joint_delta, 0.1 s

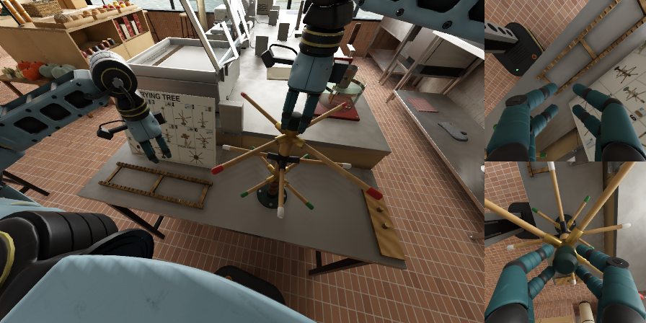R joints 126 5 -100 71 126 -96 64, 450 32 1144, 0 0 -100, 100 0 0, 31, tips 19 -24 132, 19 23 131, -19 23 131, -19 -23 131. L joints 111 97 -95 129 -82 104 88, 331 377 1012, 0 0 -100, 57 82 0, 21, tips 18 18 131, 19 -19 131, -19 -19 131, -19 19 131. Torso joints 674. Base. Camera 124 31 1368, 58 23 -78, 37 -93 0

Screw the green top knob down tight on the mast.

R470504542499460475184501t500500500i500500500m500500500r500499500 L500500500500500500500500i500499500m500499500r500500500 B500500500
